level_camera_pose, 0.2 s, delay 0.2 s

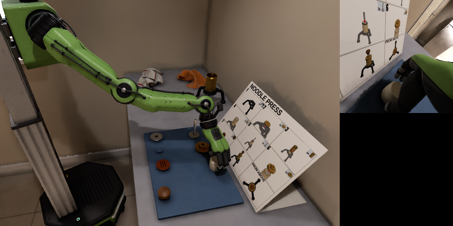R 186 643 597, -1 100 0, 46 0 -89, 60, tips 15 9 124, 21 84 125, 4 84 125, -12 85 122. Base. Camera 701, 0 58 81, 100 0 0
R546661399499600500546500411060t500500500i500500500m500500500r500500500 B500500500

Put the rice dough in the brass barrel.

R546661399499600500546500411046t500507500i500492500m500492500r500492500
